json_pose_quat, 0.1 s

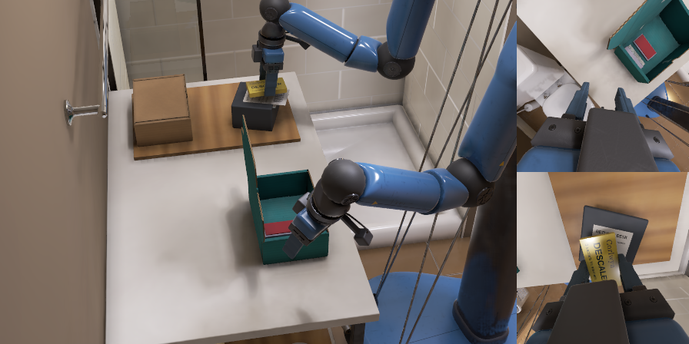R 397 -410 977, 10 -2 -99, -10 -100 1, 54. L 525 213 1032, 22 -35 -91, -86 -52 -1, 50. Base. Camera 867 1162 2057, -20 -74 -64, -96 29 -3
{"right": {"position": [0.397, -0.410, 0.977], "rotation": [0.007, 0.998, -0.048, 0.051], "gripper": 0.054}, "left": {"position": [0.525, 0.213, 1.032], "rotation": [0.099, 0.852, -0.481, 0.183], "gripper": 0.050}, "base": [0.000, 0.000, 0.000]}

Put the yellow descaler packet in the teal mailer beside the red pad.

{"right": {"position": [0.407, -0.357, 0.977], "rotation": [0.003, 0.997, -0.052, 0.052], "gripper": 0.052}}
